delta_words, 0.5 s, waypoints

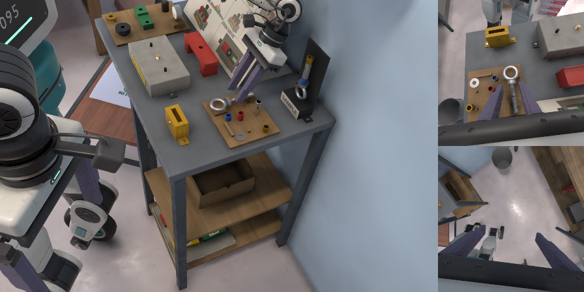R -165 497 243, 0 100 0, -26 0 -97, 128. L 90 774 824, -43 88 -20, -42 0 91, 40. Base. Camera 831, 4 77 63, 100 -6 0

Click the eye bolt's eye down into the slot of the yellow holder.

R near 1 L right 1 down 2 away 2 tipaway 0 B500500500
